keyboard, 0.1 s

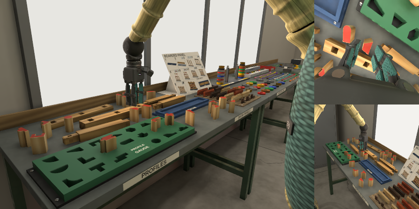R -96 262 912, 0 100 0, -50 0 -87, 41. Base. Camera 354, 0 29 96, 100 -1 0

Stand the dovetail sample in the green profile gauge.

> f7
